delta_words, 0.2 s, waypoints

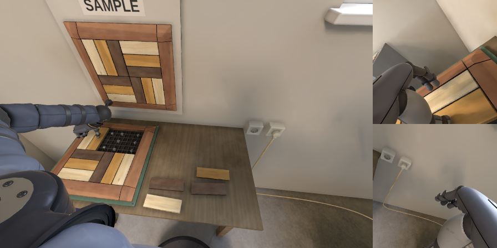R 464 270 76, 0 100 0, 41 0 91, 96, tips 15 -12 123, 21 106 124, 4 106 125, -13 107 122, -28 104 102. L -485 595 481, -20 98 2, 98 20 -9, 54, tips 16 -11 125, 24 -80 126, 6 -80 125, -10 -40 66, -21 -40 59. Base. Head 24 47. Camera 655, 0 73 68, 100 0 0

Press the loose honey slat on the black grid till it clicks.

R up 1 L right 34 up 10 near 8 cw 5 open 4t500503500i500500500m500500500r500500500l499500499 B500500500
